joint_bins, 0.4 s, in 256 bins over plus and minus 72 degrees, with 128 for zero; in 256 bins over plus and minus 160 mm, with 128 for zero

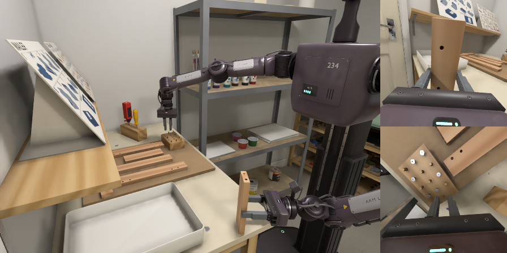R joints 83 47 -133 19 -65 42 15, 493 -647 102, 0 0 -100, 85 -52 -1, 20. L joints 44 39 -118 90 69 -10 -125, 500 71 88, 88 -47 0, -47 -88 0, 59. Torso joints 784. Base. Camera 888 497 574, -40 -84 -36, -90 43 -1

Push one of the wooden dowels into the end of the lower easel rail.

122 127 129 125 134 130 132 46 128 128 128 128 128 128 128 115 128 128 128 128
